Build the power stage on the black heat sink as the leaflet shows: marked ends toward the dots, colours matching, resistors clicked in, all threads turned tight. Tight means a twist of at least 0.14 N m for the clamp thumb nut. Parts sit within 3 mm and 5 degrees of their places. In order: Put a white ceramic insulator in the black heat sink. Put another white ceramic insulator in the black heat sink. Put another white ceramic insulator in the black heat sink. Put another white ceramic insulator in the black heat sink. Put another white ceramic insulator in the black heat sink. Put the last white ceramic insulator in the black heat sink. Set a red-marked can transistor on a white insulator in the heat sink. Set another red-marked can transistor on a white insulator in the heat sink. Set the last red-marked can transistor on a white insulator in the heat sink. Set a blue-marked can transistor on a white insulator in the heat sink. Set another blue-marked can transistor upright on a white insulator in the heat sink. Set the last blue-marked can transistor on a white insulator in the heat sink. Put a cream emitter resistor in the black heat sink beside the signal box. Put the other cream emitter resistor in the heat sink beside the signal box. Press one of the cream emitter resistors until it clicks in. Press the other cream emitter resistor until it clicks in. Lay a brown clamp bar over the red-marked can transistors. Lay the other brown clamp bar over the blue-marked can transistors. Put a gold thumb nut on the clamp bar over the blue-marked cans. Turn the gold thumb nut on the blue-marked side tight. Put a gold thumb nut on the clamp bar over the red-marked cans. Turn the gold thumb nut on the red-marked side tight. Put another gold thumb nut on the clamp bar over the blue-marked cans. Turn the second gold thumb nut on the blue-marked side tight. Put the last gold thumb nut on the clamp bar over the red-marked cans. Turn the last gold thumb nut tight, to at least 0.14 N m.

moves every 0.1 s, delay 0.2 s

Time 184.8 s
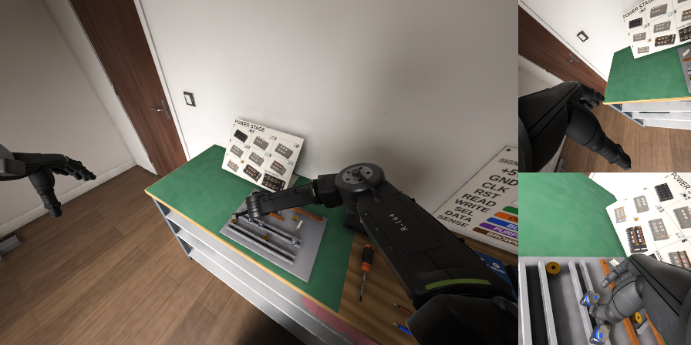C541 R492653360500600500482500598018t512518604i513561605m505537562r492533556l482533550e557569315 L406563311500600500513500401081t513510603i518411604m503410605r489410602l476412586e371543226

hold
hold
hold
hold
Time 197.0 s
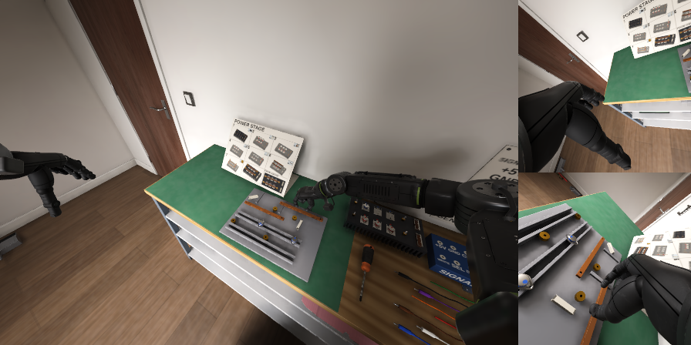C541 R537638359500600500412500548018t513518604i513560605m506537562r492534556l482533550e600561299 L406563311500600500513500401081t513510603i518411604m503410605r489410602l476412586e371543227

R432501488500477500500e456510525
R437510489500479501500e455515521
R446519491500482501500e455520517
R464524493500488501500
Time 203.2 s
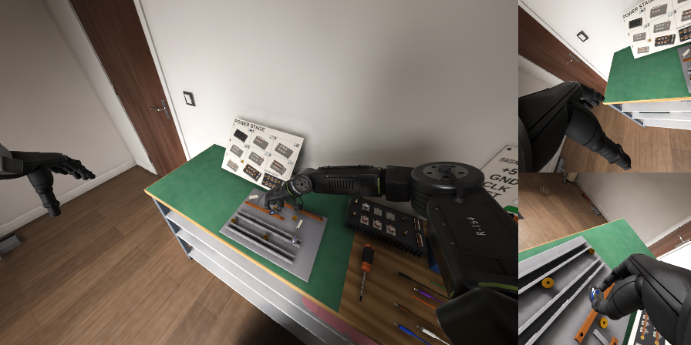C541 R517635355501600501408500540007t513525604i514552605m506538553r492535547l482535543e591557306 L406562311500600500513500401081t513510603i518411604m503410605r489410602l476412586e371543227

R536499499499523501500
R536499499499523501500
R536499500500524500500
R536500500500524500500
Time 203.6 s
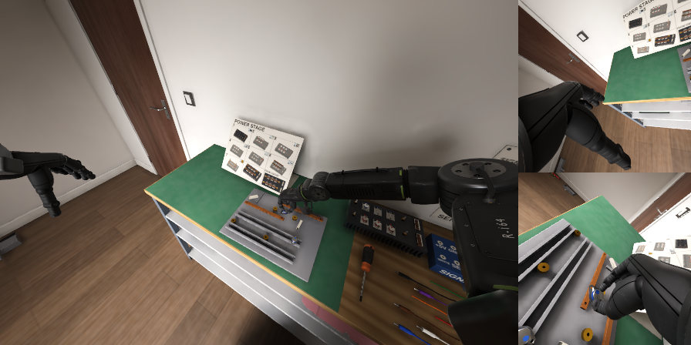C541 R529635355500600500423500564007t513525604i514552605m506538553r492535547l482535543e599554301 L406563311500600500513500401081t513510603i518411604m503410605r489410602l476412586e371543227

R536500500500524500500
R536499500500524500500
R537499500500524500500
R537499500501524500500
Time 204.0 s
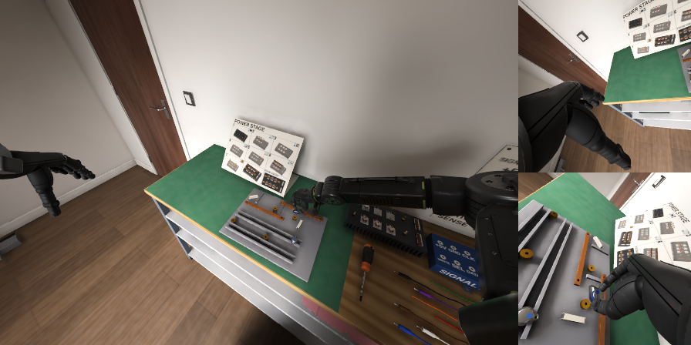C541 R541635355500600500443500582007t513525604i514552605m506538553r492535547l482535543e606556294 L406563311500600500513500401081t513510603i518411604m503410605r489410602l476412586e371543227

R536499500501524500500e513504484
R536500500500524500500e511502486
R536500500500524500500e510501487
R536500500500524500500e509502488
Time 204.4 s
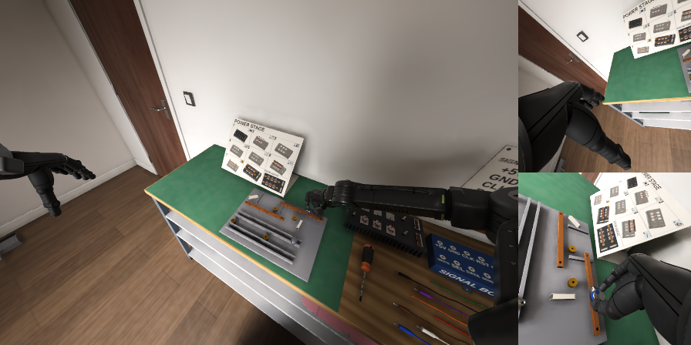C541 R553636355500600500469500595007t513525604i514552605m506538553r492535547l482535543e611559288 L406563311500600500513500401081t513510603i518411604m503410605r489410602l476412586e370544227

R536499500500524499500
R537499500500524499500
R536499500500524499500
R536499500500524500500
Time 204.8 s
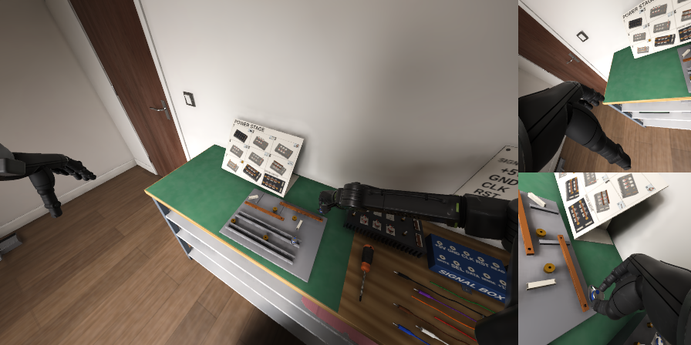C541 R565636356500600500496500600007t513525604i514552605m506538553r492535547l482535543e615559284 L406563311500600500513500401081t513510603i518411604m503410605r489410602l476412586e371543227

R536500500500523500500
R536500500500523500500
R536499500500524499500
R536499500500524499500
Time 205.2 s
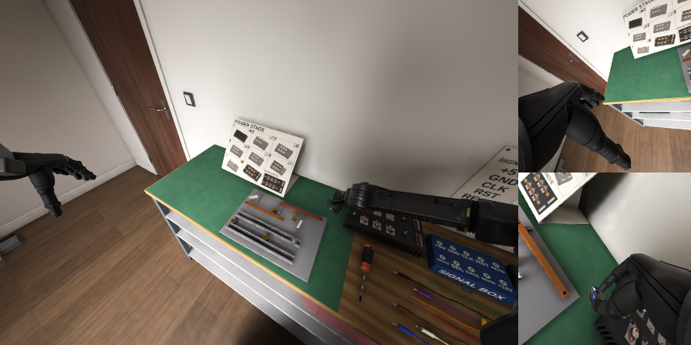C541 R577636356499600500524500597007t513525604i514552605m506538553r492535547l482535543e617559280 L406563311500600500513500401081t513510603i518411604m503410605r489410602l476412586e370543227

R536499500500524499500
R536499500501524500500
R536499500501524500500e501498499
R536500499500523500500e499498502
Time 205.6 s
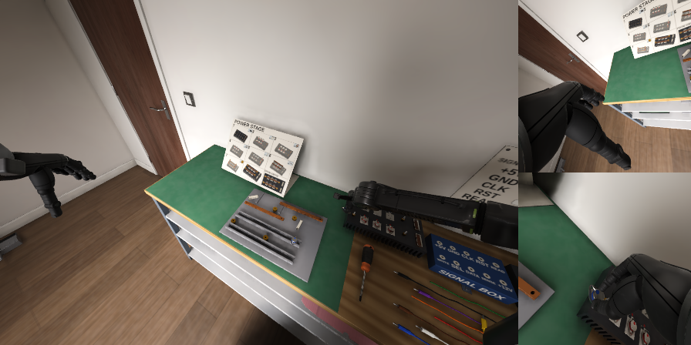C541 R590636356500600500550500587007t513525604i514552605m506538553r492535547l482535543e618560279 L406563311500600500513500401081t513510603i518411604m503410605r489410602l476412586e370543227

R536499500500523500500
R536499500500524499500
R535499500500524499500
R535499500500524499500
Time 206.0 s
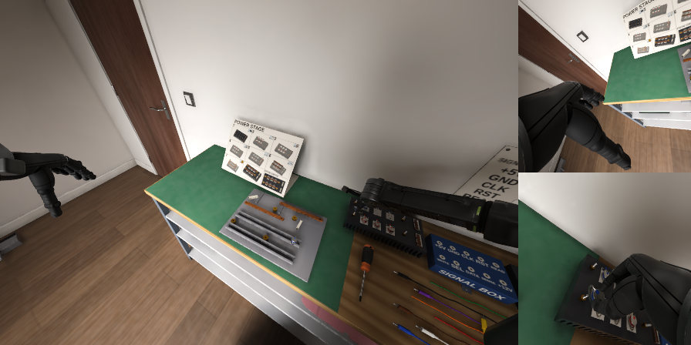C541 R602636357499600500572500570007t513525604i514552605m506538553r492535547l482535543e618559279 L406563311500600500513500401081t513510603i518411604m503410605r489410602l476412586e370543227

R535499500500524500500
R536499500500524500500
R536499500500523500500
R536499500500523499500
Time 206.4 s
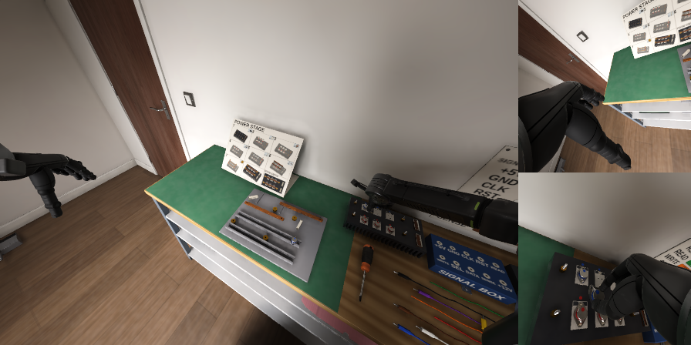C541 R614636357500600500589500546007t513525604i514552605m506538553r492535547l482535543e617560280 L406563311500600500513500401081t513510603i518411604m503410605r489410602l476412586e370543227

R536500499500524499500
R535499500500524499500e491502512
R535500500500524500500e489502515
R534505500500522500500
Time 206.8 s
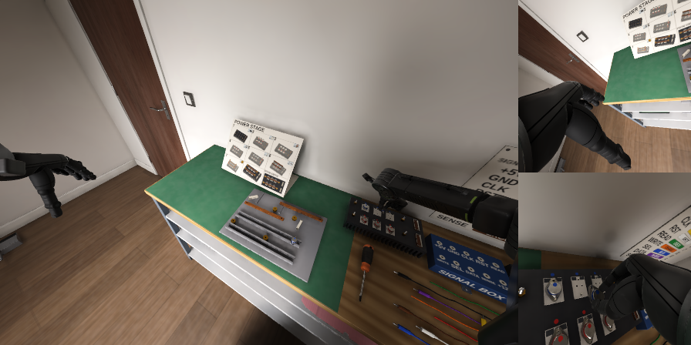C541 R626636357500600500598500520007t513525604i514552605m506538553r492535547l482535543e614561283 L406563311500600500513500401081t513510603i518411604m503410605r489410602l476412586e370543227

R531512500501520499500
R522518499501514499500
R512519499500508499500
R504516499t502512497i501490497r499501499
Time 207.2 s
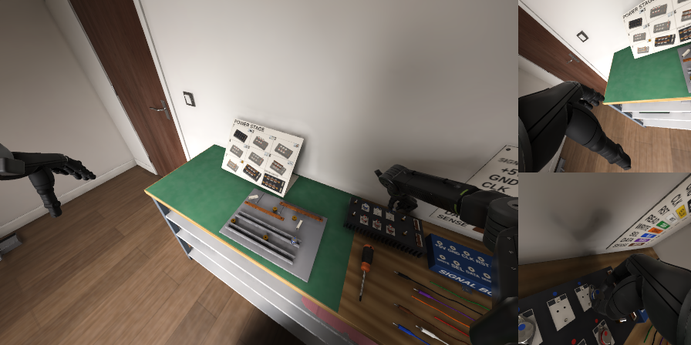C541 R637639358500600500600500497007t513525604i514552605m506538553r492535547l482535543e610564288 L406563311500600500513500401081t513510603i518411604m503410605r489410602l476412586e370543227

R501511499
R500506499
hold
R500501499501500500500t499507498i501492498
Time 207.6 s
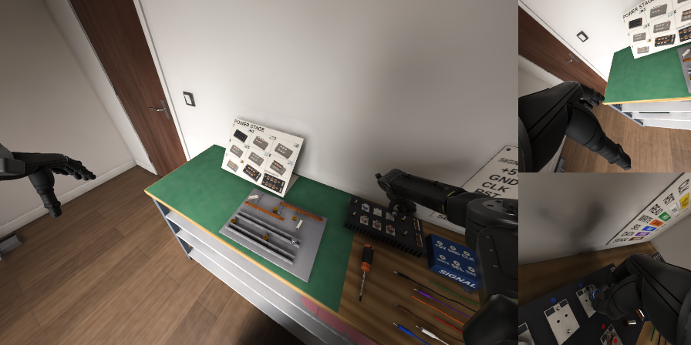C541 R638644358500600500600500494000t514530603i514548604m506538553r491536547l482535543e608567290 L406563311500600500513500401081t513510603i518411604m503410605r489410602l476412586e370543227

Rt499503499
Rt498497502i499503502m500498509r501498509l501497508
Rt499498502i500502502
Rt499499502i500500502
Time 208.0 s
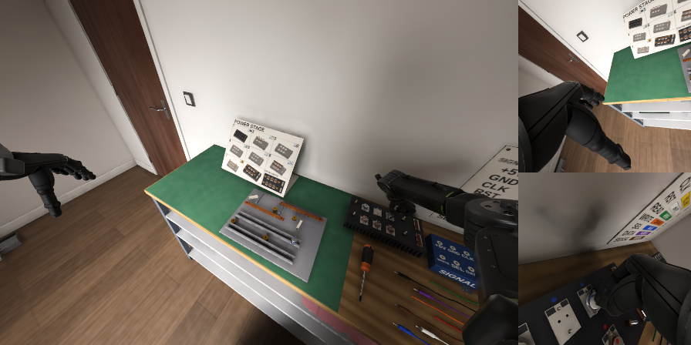C541 R638644358500600500600500494000t514534602i514544604m506537555r491535548l482534544e608567290 L406563311500600500513500401081t513510603i518411604m503410605r489410602l476412586e370543227

Rt499502501i500497501
Rt499504501i500496500
Rt500504500
Rt501505498i501493498l500501499
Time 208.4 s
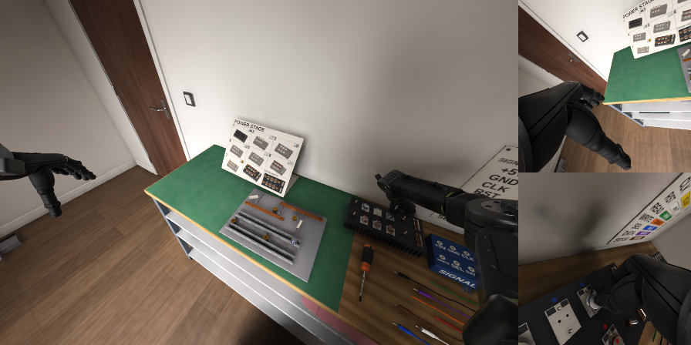C541 R638644358500600500600500494000t512533605i514545606m506536562r492534556l482532550e608567290 L406563311500600500513500401081t513510603i518411604m503410605r489410602l476412586e371543227

R500499499t501508497i502490497m500500498r499500498l500500498
R500497499m500500497
R500495499t501508497i502491497r500500497l500500498
R500493499i501493497m500500497l500500498
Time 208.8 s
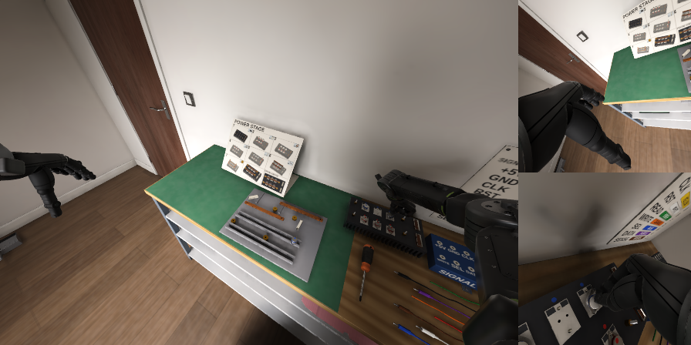C541 R638644358500600500600500494000t512535604i515541605m506536560r491534554l482533549e608567290 L406563311500600500513500401081t513510603i518411604m503410605r489410602l476412586e370543227

R500493499t501508497i500492497r500500498
Rt501505499i499497499r500501498l500501499
Rt502506499i500498499m500500501r500501500
Rt503509498i501495498r500500501l500500501
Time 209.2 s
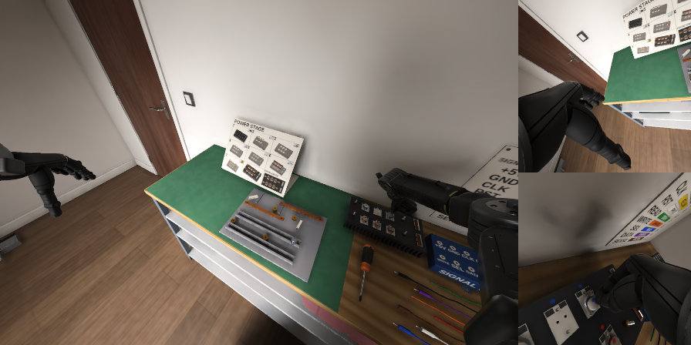C541 R638642358500600500600500494000t510533605i514540605m506536558r492534552l482533547e609566290 L406563311500600500513500401081t513510603i518411604m503410605r489410602l476412586e370543227

Rt503507498i501496499
Rt503503500i500501501m500500502r500499501
Rm500500502r500500502l501500501
Rt502506499i500498499m500500502r500500502l501500501
R499499498t502506498i500495498r500500501
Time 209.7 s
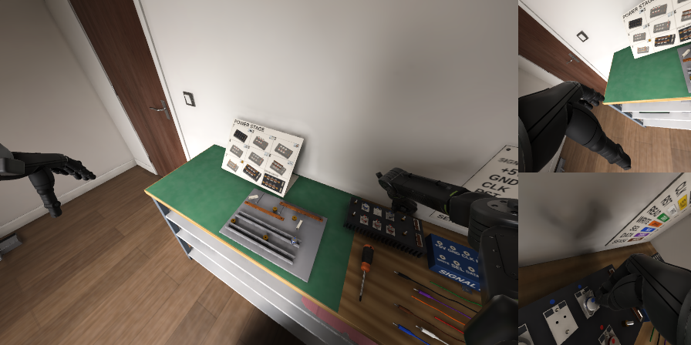C541 R638642358500600500600500494000t511534605i515543605m506536560r492534553l482533548e609566290 L406563311500600500513500401081t513510603i518411604m503410605r489410602l476412586e370543227

R498499498t502507498m500500499r500500499
Ri501494498r500500498l500500499
Rt502506498m500500498
Ri501495498m500500498r500500498l500500498
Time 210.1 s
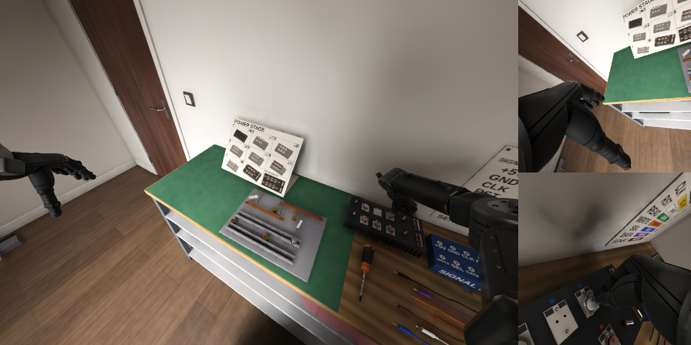C541 R638642358500600500600500494000t511535605i514543605m506536560r492534554l482533549e609566290 L406563311500600500513500401081t513510603i518411604m503410605r489410602l476412586e370543227

Rt502505498l500501499
hold
Ri501496499
R499499499501502499500t501498499i500502500m500500501r500500501l500500501
R498499498503505498500t501488500i499512501m500500503r500500502l500499502
R497499497504508497500t501482500i498518500m500500504r500501503l500499502
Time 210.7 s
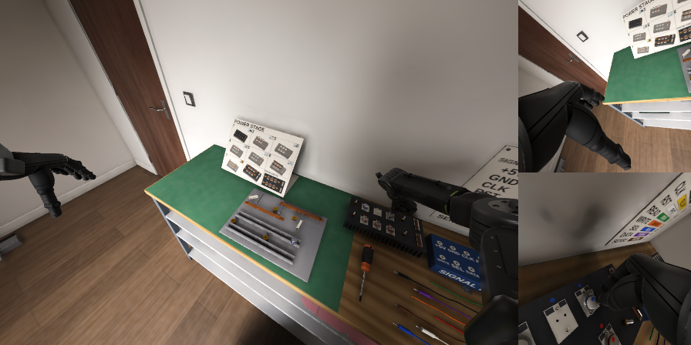C541 R638642358500600501600500493000t511535604i515544606m506536558r492534552l482534547e609566290 L406563311500600500513500401081t513510603i518411604m503410605r489410602l476412586e370543227

R496498497506510497500r500500502l500499502
R495498496507512496500r500500502
R495498496507513495500
R495498496507513494500
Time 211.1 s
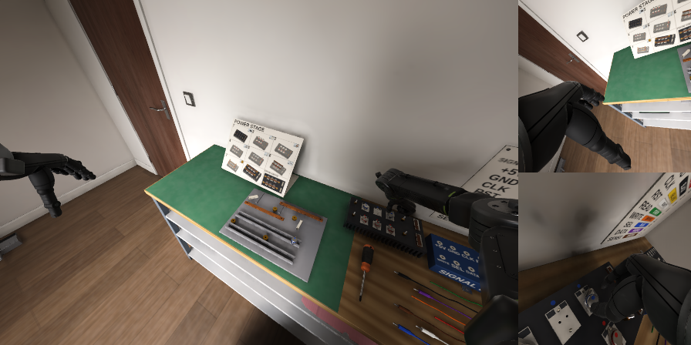C541 R637642357504600506598497483018t512518604i513561606m506536562r492534555l482532549e609566289 L406563311500600500513500401081t513510603i518411604m503410605r489410602l476412586e370543227

R495498497506512495500e495499506
R496498497505510495500i500499500e495497506
R497498498503507497500t501501500e495496506
R498499498502504498500
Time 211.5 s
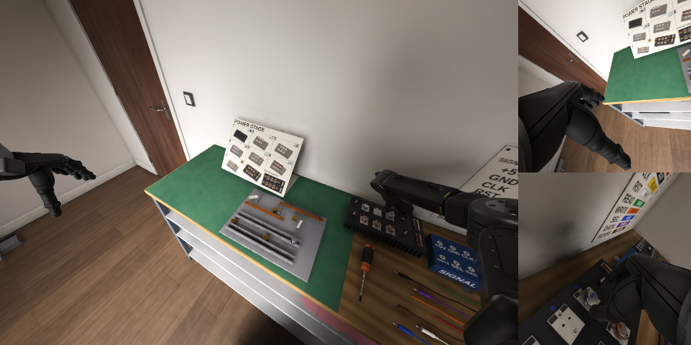C541 R635641356512599513595493468020t512517604i513562606m506536562r492534555l482532550e608565291 L406563311500600500513500401081t513510603i518411604m503410605r489410602l476412586e370543227

hold
hold
hold
hold
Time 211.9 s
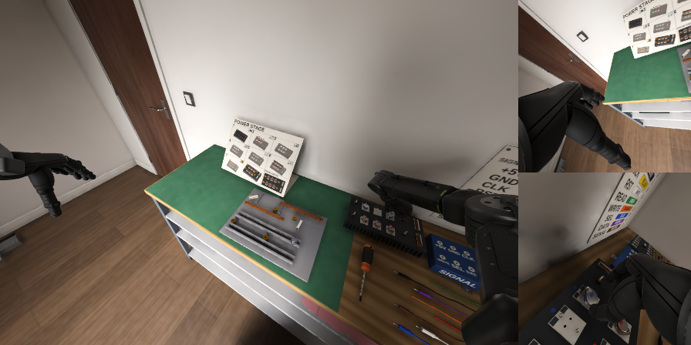C541 R635641356514598514593491465018t513518604i513561606m506536562r492534555l482532550e607565291 L406563311500600500513500401081t513510603i518411604m503410605r489410602l476412586e370543227

R499499499500501498500e495498507
R498500499500503496500e492499509
R498500500499505494500
R497502500499506492500e483503517
R496502500498507490500e477501521
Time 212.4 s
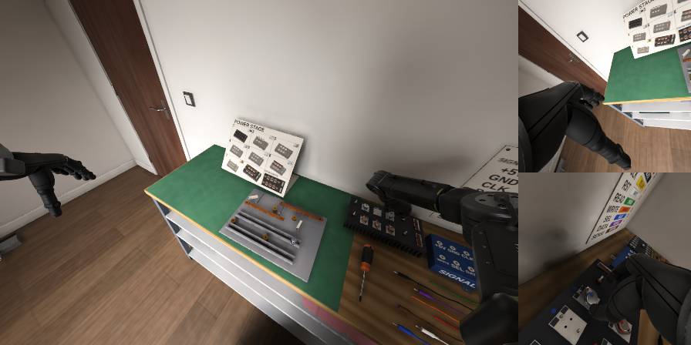C541 R635642356518598513592488462018t513518604i513561606m506536562r492534555l482532550e606565293 L406563311500600500513500401081t513510603i518411604m503410605r489410602l476412586e370543227

R495502500498508488500e471501525
R496502500498508488500e469502523
R496501501499507489500e469504522
R497500501499506492500e473505517
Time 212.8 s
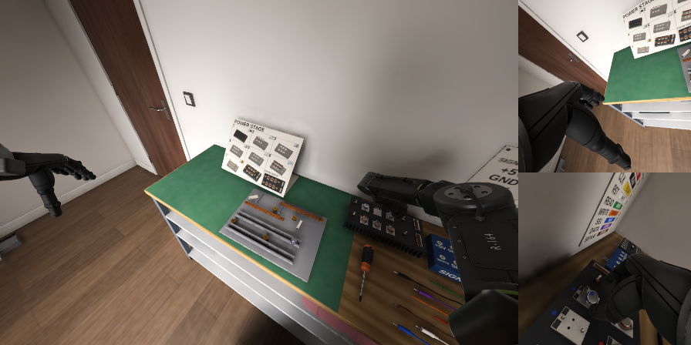C541 R634643356531595508586476455018t513518604i513561606m506536562r492534555l482532550e597565300 L406563311500600500513500401081t513510603i518411604m503410605r489410602l476412586e370543227

R498499501499504494500
hold
R499499499499501498500
hold
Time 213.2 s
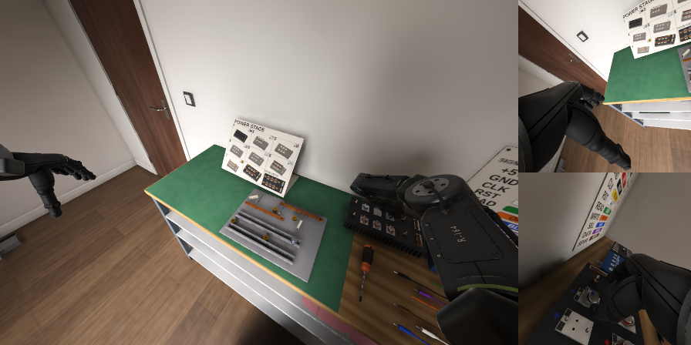C541 R633643357539592505581469451018t513518604i513561606m506536562r492534555l482532550e591566305 L406563311500600500513500401081t513510603i518411604m503410605r489410602l476412586e371543226

hold
R500500499
hold
hold
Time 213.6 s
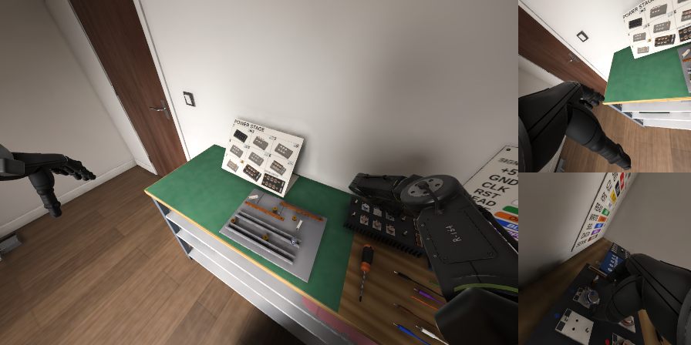C541 R633643357540592505581468451018t513518604i513561606m506536562r492534555l482532550e590567305 L406563311500600500513500401081t513510603i518411604m503410605r489410602l476412586e370543227

hold
R503501498501501500500
R505504498
R506506499
R505507499
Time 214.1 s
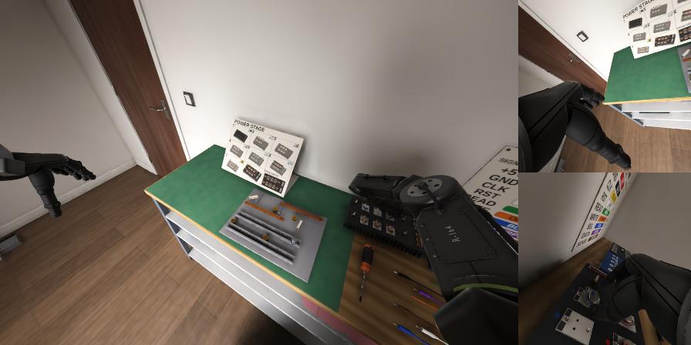C541 R634643357540592505581468450018t513518604i513561606m506536562r492534555l482532550e590568305 L406563311500600500513500401081t513510603i518411604m503410605r489410602l476412586e371543227

R503506499
R502504499
R501503499500500501500
hold
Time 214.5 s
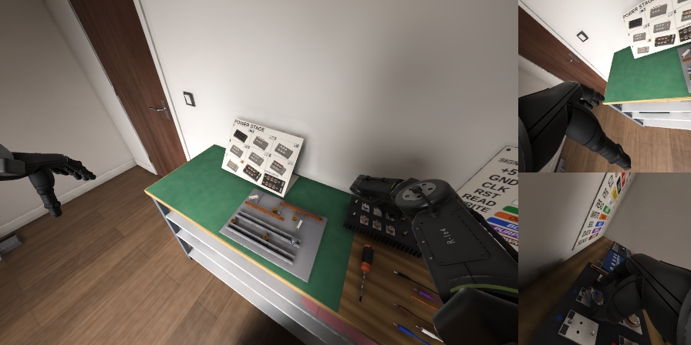C541 R635646357540592505580468450018t513518604i513561606m506536562r492534555l482532550e588571305 L406563311500600500513500401081t513510603i518411604m503410605r489410602l476412586e370543226

hold
R500499498500500500500
hold
R500499499
hold
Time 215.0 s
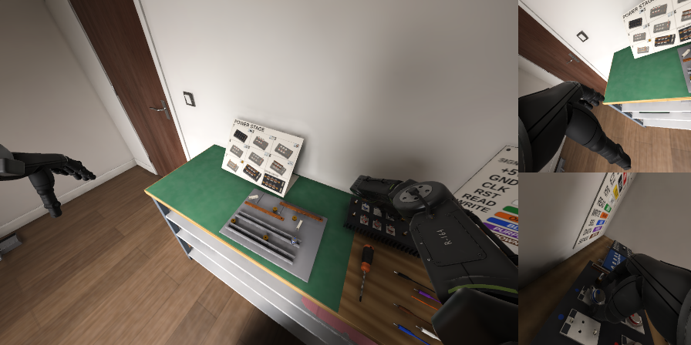C541 R635646357539592505581468450018t513518604i513561606m506536562r492534555l482532550e588571305 L406563311500600500513500401081t513510603i518411604m503410605r489410602l476412586e371543226

hold
hold
Rt500504500i500494500
R500500498
Rt500504500i500494500
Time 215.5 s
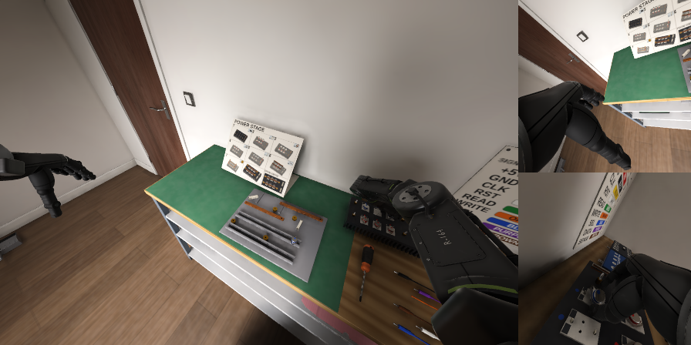C541 R635646357539592505581468450018t513518604i513561606m506536562r492534555l482532550e588571305 L406563311500600500513500401081t513510603i518411604m503410605r489410602l476412586e371543226

Rt499504500i500493500
Rt500504500
Rt500504500i501493500
Rt500501500i500496499
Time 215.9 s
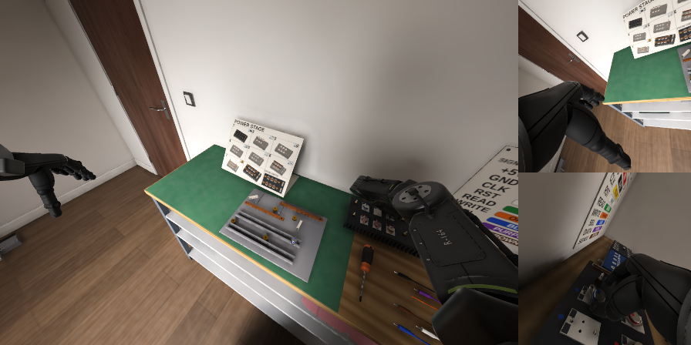C541 R635647357539592505581468450009t513523604i513553606m506536562r492534555l482532550e588571305 L406563311500600500513500401081t513510603i518411604m503410605r489410602l476412586e371543226

Rt500506498i501492497m500500499r500500499
Rt501511497i502488496m500500497r500500497l501500498
Rt501513496i502489496
Rt501513496i502488496m500500497
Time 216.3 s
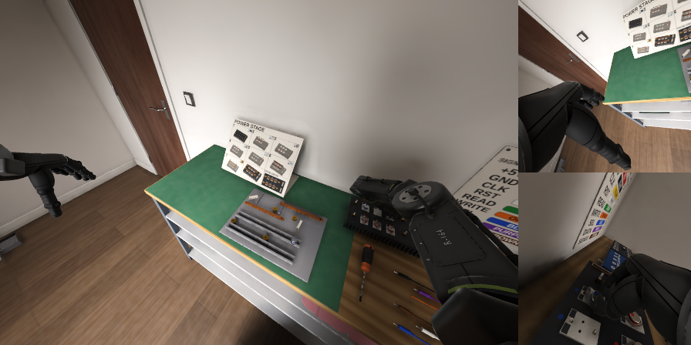C541 R635647357539592505581468450008t513523605i513550605m506536562r492534555l482532550e588571305 L406563311500600500513500401081t513510603i518411604m503410605r489410602l476412586e371543227

Rm500500497r500500498l501500498
Rt500506499i501490497r500500498
Rt500507498i502489496m500500497r500500498l500500498
hold
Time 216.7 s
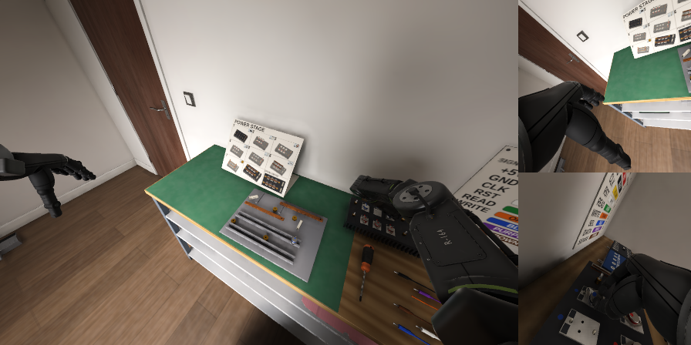C541 R636646357539592505581468450002t513528603i513548605m506536558r492534552l483532547e588571305 L406563311500600500513500401081t513510603i518411604m503410605r489410602l476412586e371543227

Rt500508498m500500497r499500498l500500498
hold
hold
Rt500504499i501495498
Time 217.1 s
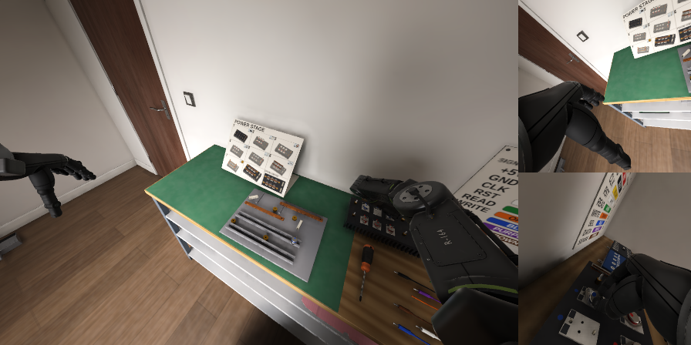C541 R636646357539592505581468450002t513528603i514548605m506537554r492534549l482532545e588571305 L406563311500600500513500401081t513510603i518411604m503410605r489410602l476412586e371543227

Rt500500499i499500500m500500501r501500501l500500501
Rt500499500i500501500
Rt500497500i500501500
Ri500501500
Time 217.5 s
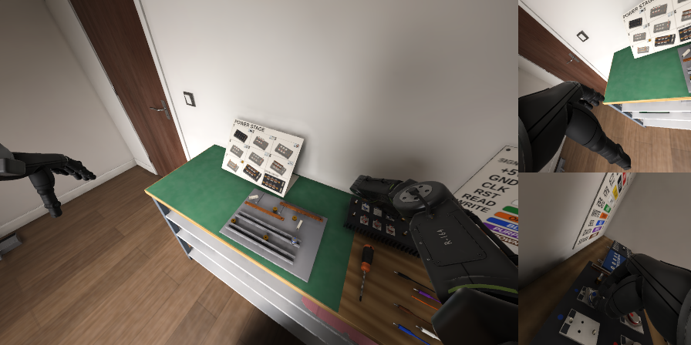C541 R636646357539592505581468450003t514528603i513550606m506537555r492534550l482532545e588571305 L406563311500600500513500401081t513510603i518411604m503410605r489410602l476412586e371543227

Rt500495501i500502500
Rt499488501i500511499m500500502r499500502l500500501
Rt498485502i499510500m500500503l500500503
Rt498487501i499507500
Rt499497500m499500505r500500502
